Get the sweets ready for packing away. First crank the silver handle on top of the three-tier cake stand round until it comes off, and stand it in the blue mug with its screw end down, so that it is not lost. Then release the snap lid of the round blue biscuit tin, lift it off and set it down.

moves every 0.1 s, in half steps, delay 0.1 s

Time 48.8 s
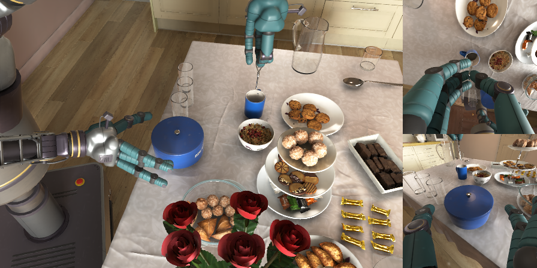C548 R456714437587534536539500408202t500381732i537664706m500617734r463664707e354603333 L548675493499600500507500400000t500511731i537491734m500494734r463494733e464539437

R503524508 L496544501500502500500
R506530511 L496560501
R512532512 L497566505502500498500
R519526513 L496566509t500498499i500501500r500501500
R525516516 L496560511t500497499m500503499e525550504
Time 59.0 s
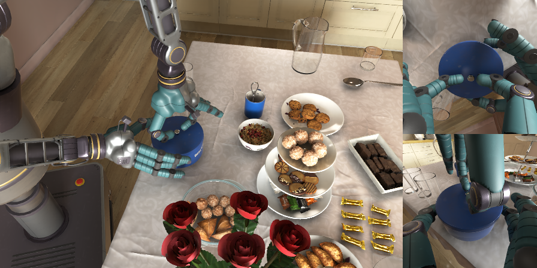C548 R467724442587534536539500408169t500397732i537625732m500595735r463625732e360612342 L474717445499600500422499437032t500532708i537336707m500471710r463337708e452521437

Lt500495500
Lt500496500m500505500
L498496500t500497500m500505500
Lt500497500m500505500
Lt500497500m500505500
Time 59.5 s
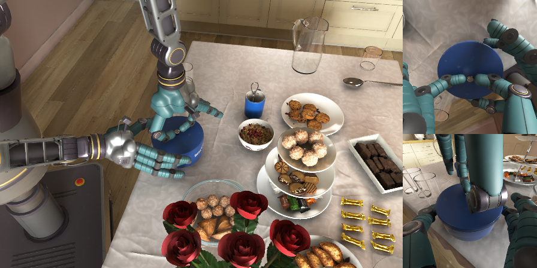C548 R467724442587534536539500408169t500397732i537625732m500595735r463625732e360612342 L474718445499600500422499437020t500526708i537336707m500477710r463337708e452521437

Lt500496500m500505500
Lt500501500m500501500
Lt500496497i500504504m500508495r500501501
Lt500490493i500510508m500517489r500506505
Lt500486491i500510508m500523486r500511509
Li500510508m500521488r500511509
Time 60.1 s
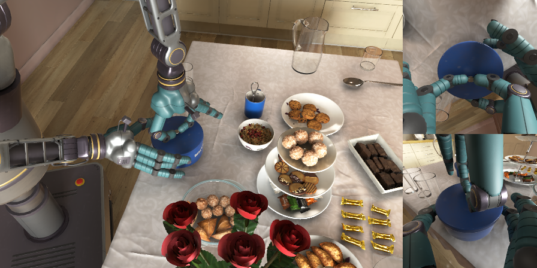C548 R467724442587534536539500408169t500397732i537625732m500595735r463625732e360612342 L474718445499600500422499437012t500524707i537340711m500483709r463339710e452521437

Lt500485492i500510507m500522488r500510508
Lt500486493i500511507m500520489r500510507
Lt500488494i500511507m500517491r500506504
Lt500490495i500511507m500515493r500502501
L496494503t500493497i500509505m500511495r500501501
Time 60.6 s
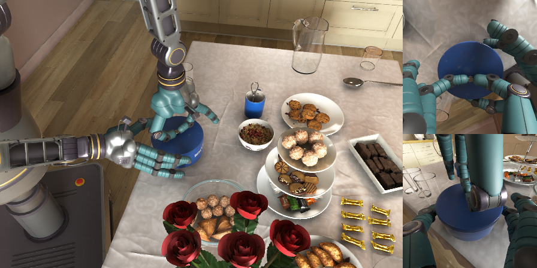C548 R467724442587534536539500408169t500397732i537625732m500595735r463625732e360612342 L474718445499600500422499437011t500523707i537357723m500483709r463356723e452521437

L496490503t500495498i500502501m500508497r500501500
L498486500t500497498i500494497m500505498r500497497
L498484500t500498499i500489493m500503499r500491493
L498484500i500489493r500484489
L498480500i500490493r500485489
